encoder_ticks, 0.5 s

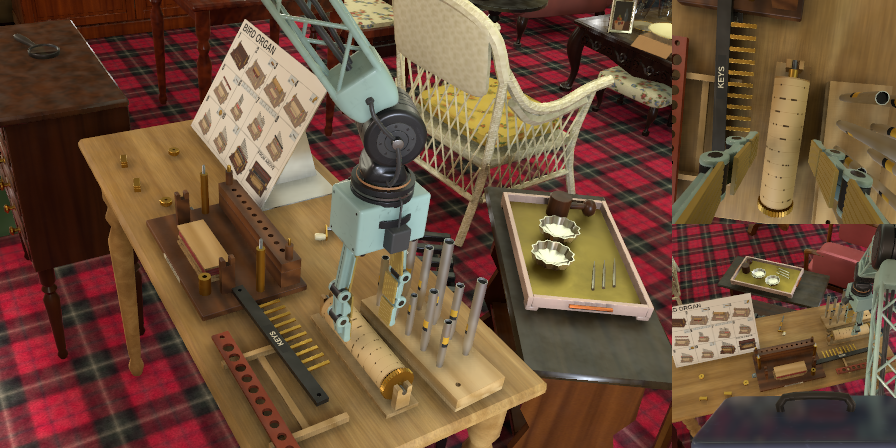R joints 22 50 93 0 37 -111, 810 -318 877, 0 0 -100, 100 -1 0, 70. Torso joints 154. Camera 295 -1013 1648, 44 69 -57, 86 -50 7
2300,2617,3109,2045,2467,781,70,154

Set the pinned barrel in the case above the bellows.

2300,2648,3115,2046,2426,774,45,154
